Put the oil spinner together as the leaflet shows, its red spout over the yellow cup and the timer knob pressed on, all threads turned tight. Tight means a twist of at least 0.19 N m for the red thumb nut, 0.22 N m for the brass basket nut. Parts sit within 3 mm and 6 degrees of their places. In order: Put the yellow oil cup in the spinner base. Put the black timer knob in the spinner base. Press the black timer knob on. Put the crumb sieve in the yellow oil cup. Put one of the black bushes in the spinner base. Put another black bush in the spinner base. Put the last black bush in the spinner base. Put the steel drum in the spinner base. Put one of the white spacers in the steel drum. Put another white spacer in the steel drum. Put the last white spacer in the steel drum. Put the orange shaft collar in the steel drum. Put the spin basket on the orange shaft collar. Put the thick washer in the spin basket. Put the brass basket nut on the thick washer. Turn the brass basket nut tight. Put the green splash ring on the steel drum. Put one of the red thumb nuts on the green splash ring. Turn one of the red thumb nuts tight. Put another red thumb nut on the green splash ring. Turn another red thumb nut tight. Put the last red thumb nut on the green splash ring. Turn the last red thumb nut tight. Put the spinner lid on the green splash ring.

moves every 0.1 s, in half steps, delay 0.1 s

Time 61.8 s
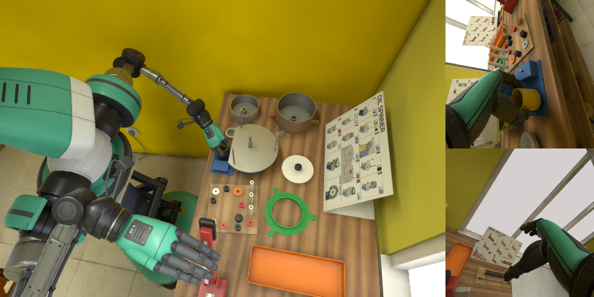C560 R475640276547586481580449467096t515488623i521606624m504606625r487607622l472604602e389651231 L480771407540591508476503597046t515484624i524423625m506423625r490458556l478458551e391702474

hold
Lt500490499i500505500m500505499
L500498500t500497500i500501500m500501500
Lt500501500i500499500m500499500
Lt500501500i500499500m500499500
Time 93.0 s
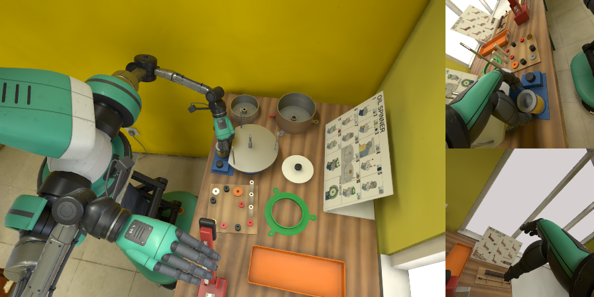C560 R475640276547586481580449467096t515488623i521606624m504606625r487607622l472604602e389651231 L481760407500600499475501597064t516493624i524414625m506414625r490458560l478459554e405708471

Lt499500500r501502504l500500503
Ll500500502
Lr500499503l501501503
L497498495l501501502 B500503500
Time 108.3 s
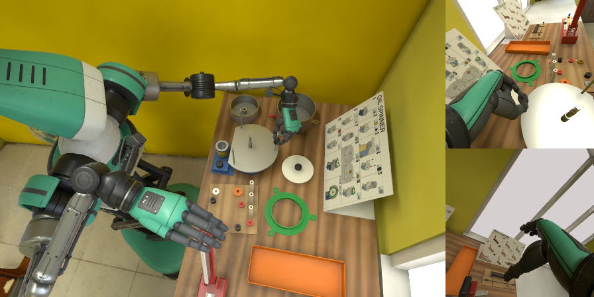C560 R479640289547586481580449467096t515488623i521606624m504606625r487607622l472604602e392651244 L537741396461590481459502591008t517469624i516437625m507455563r490457555l478458550e466704437

L500558500
L500552500
L500536500
L500520500
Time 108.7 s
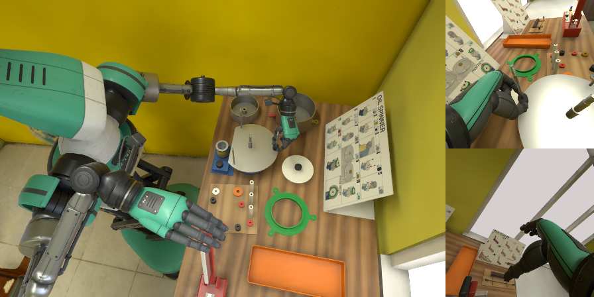C560 R479640289547586481580449467096t515488623i521606624m504606625r487607622l472604602e392651244 L538753396461590481459502591008t517469624i516437625m507455563r490457555l478458550e466705433

hold
hold
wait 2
Lt500492498i500508498
Lt499500500i500501500
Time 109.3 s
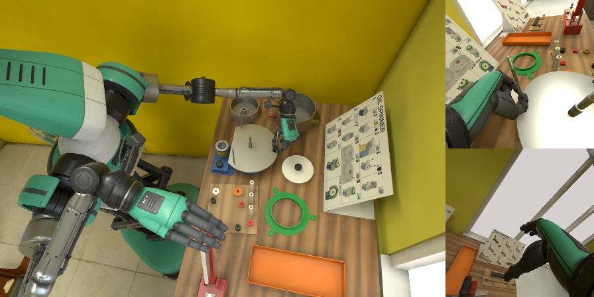C560 R479640289547586481580449467096t515488623i521606624m504606625r487607622l472604602e392651244 L538755396462590481459502591008t517469624i516437625m507455563r490457555l478458550e467705433

Lt500501500i500499500
L500498500t500501500i501498500
L500494500t500502500i500498500
L500486500t500503500i500498500
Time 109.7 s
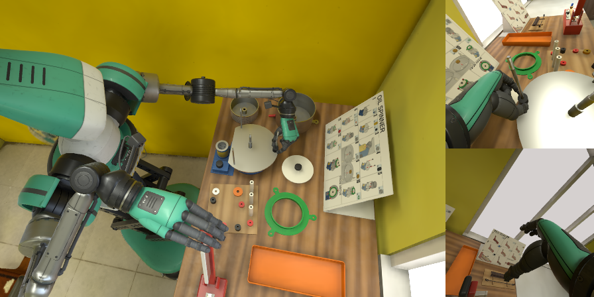C560 R479640289547586481580449467096t515488623i521606624m504606625r487607622l472604602e392651244 L538755396462590481459502591011t517471624i516434625m507455563r490457555l478458550e467705433

L500464500t500506500i500496500m500501504r500502504l500501503
L500440500t499505500i499497500m500502507
L500416500i499497500m500502507r500502507l501502506
L498400501t499501500m499500506r500500504l501501503
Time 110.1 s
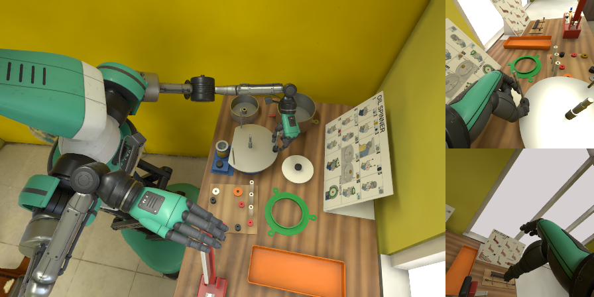C560 R479640289547586481580449467096t515488623i521606624m504606625r487607622l472604602e392651244 L538747396462591481459502591018t516476624i516431625m507457568r490459559l478459553e466705435

L498392500m499499504r500500504
L498390500m500500502l500500502
L498390500500498500500m500500502r500500502e512460511
L497386497500496500500r500500502e509460513
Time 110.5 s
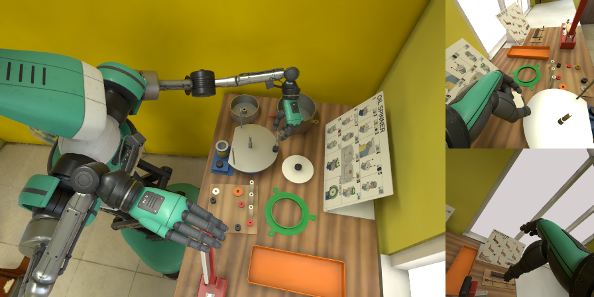C560 R479640289547586481580449467096t515488623i521606624m504606625r487607622l472604602e392651244 L537725396462591481459502591019t515477624i515429625m506457573r490459564l478460557e467701438

L491384496500492500500m500499501l500500502
L485386492500490502500r500501501
L477388486500488502500r500501501
L464396478500488500500l501501501
